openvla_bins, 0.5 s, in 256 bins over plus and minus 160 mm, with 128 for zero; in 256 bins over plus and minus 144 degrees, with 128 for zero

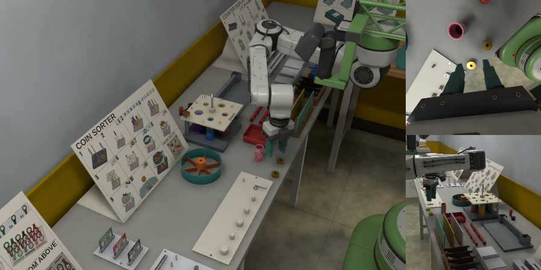R 251 53 1551, 1 78 62, 91 -27 32, 40. Base. Camera 1098, -1 -78 -62

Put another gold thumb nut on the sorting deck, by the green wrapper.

129 165 129 128 127 128 109 128 128 128
